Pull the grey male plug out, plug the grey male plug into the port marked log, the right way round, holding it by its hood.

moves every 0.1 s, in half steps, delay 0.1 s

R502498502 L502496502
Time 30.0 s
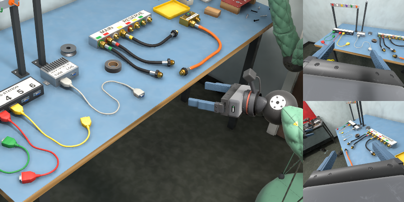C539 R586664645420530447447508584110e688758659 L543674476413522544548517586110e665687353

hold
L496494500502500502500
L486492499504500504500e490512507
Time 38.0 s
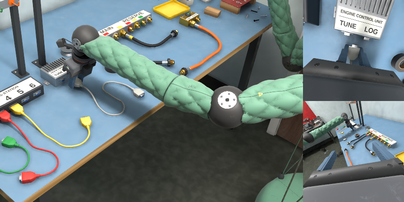C539 R586664645420530447447508584110e688758660 L450730551480597516564500577030e568681472

L505496526
L499496516
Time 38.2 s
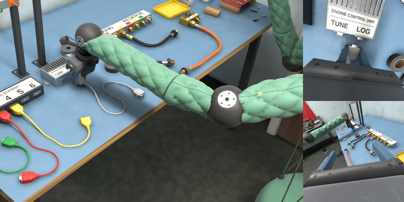C539 R586664645420530447447508584110e688758660 L451730554480597516564500577030e567680474

hold
L502496500
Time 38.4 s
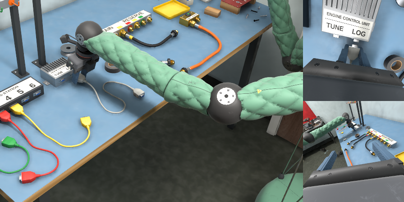C539 R586664645420530447447508584110e688758660 L451730556480597516564500577030e567680476

hold
hold
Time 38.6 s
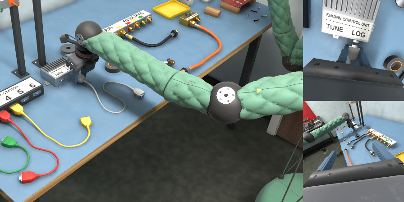C539 R586664645420530447447508584110e688758660 L451730556480597516564500577030e567680476

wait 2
L504494498
L506492498
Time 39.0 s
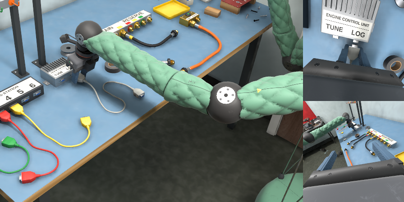C539 R586664645420530447447508584110e688758660 L451730556480597516564500577030e567680475

hold
hold
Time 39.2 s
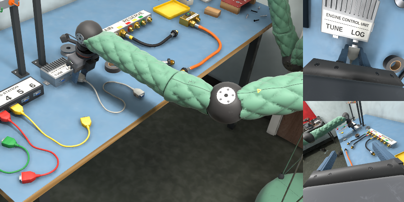C539 R586664645420530447447508584110e688758660 L451729556480597516564500577030e567680475

hold
L500498498
L498498498
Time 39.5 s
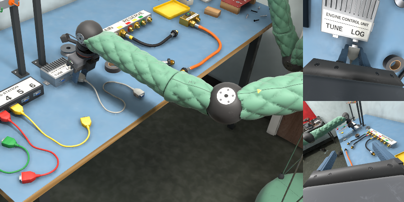C539 R586664645420530447447508584110e688758660 L451730556480597516564500577030e567680475

L498498500
L496496504
